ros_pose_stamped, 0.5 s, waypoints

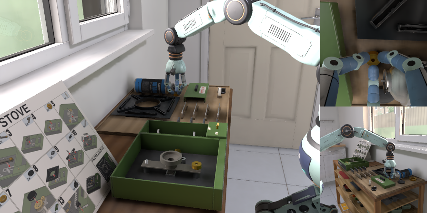R 533 -339 33, 1 -1 -100, 89 -45 1, 16, tips 0 -16 146, 14 8 147, -14 8 147. Base. Camera 267 1000 497, 23 -90 -37, -97 -24 -3
pose: {position: {x: 0.5330, y: -0.3387, z: 0.0334}, orientation: {x: 0.853, y: 0.522, z: 0.001, w: 0.004}}
gripper: {position: 0.0162}
thumb: {thumb_x: 0.0000, thumb_y: -0.0159, thumb_z: 0.1465}
index: {index_x: 0.0139, index_y: 0.0083, index_z: 0.1469}
middle: {middle_x: -0.0142, middle_y: 0.0079, middle_z: 0.1466}
base: {forward: 0.0000, left: 0.0000, turn_left: 0.000}

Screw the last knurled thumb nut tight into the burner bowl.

pose: {position: {x: 0.5340, y: -0.3369, z: 0.0323}, orientation: {x: 0.864, y: 0.503, z: 0.003, w: 0.002}}
gripper: {position: 0.0254}
thumb: {thumb_x: 0.0000, thumb_y: -0.0238, thumb_z: 0.1464}
index: {index_x: 0.0201, index_y: 0.0113, index_z: 0.1460}
middle: {middle_x: -0.0200, middle_y: 0.0121, middle_z: 0.1465}
base: {forward: 0.0001, left: 0.0000, turn_left: 0.000}
